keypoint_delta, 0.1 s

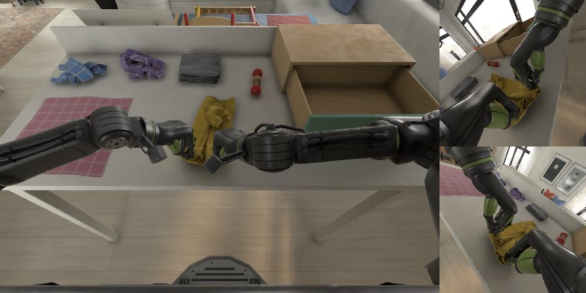R 0 470 296, -18 98 2, -39 -9 91, 0, tips 13 44 124, 22 53 126, 4 57 125, -13 47 122, -28 49 109. L -86 471 315, 17 98 -4, -66 9 -75, 0, tips 14 -40 125, 21 -50 126, 6 -52 125, -12 -47 122, -27 -49 109. Base. Head 0 54. Camera 1374, 0 81 59, 100 0 0

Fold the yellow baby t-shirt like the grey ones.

R499486511504501494505502495t509543472i497472485m501486494r500501500l500500500 L502486510498501495498502496t508454471i497526485m499513493r500500500l500499500 B500500500
